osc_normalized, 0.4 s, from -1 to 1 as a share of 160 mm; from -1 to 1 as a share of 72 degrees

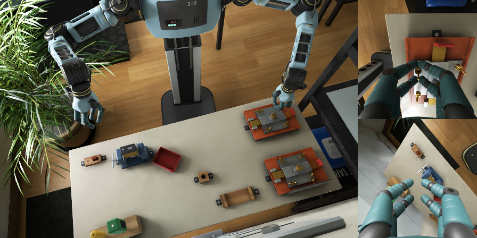R 492 -394 330, 31 -12 -94, -75 58 -32, 14, tips 19 -15 131, 19 15 131, -19 15 131, -19 -15 131. L 389 416 74, 1 0 -100, 99 13 1, 0, tips 19 8 130, 19 -5 130, -19 -5 130, -19 10 130. Base. Camera 925 -53 1138, -44 -2 -90, 11 99 -7

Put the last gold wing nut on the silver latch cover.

[0.000, 0.000, 0.000, 0.000, 0.000, 0.000, 0.75, 0.000, 0.000, 0.000, 0.000, 0.000, 0.000, 0.000, 0.000, 0.000, 0.000, 0.000, 0.000, 0.001, -0.007, -0.049, 0.004, 0.007, 0.001, 1.00, 0.000, 0.000, 0.000, 0.000, 0.000, 0.000, 0.000, 0.000, 0.000, 0.000, 0.000, 0.000, 0.000, 0.000, 0.000]
